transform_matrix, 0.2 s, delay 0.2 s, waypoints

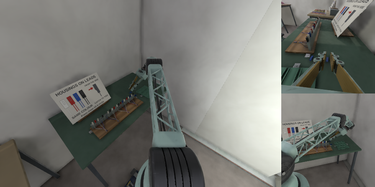R 757 -552 54, 8 81 -58, 99 -10 0, 19. Camera 35 145 820, 49 -58 -65, -76 -64 0
matrix: 0.061 0.995 0.080 0.757 0.574 -0.101 0.813 -0.552 0.817 -0.004 -0.577 0.054; gripper: 0.019

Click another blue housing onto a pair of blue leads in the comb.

matrix: 0.063 0.995 0.083 0.757 0.570 -0.104 0.815 -0.552 0.819 -0.004 -0.574 0.044
